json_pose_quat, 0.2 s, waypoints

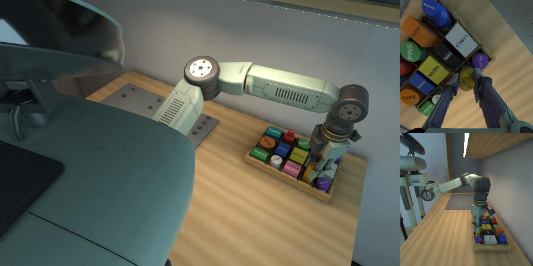R 546 -427 92, 0 0 -100, -85 -52 0, 27. Base. Camera 27 -252 677, 66 24 -71, 35 -94 0
{"arm": {"position": [0.546, -0.427, 0.092], "rotation": [0.001, 0.872, -0.489, -0.002], "gripper": 0.027}, "base": [0.000, 0.000, 0.000]}

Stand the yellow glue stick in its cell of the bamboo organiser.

{"arm": {"position": [0.546, -0.427, 0.086], "rotation": [0.001, 0.870, -0.492, -0.001], "gripper": 0.018}}
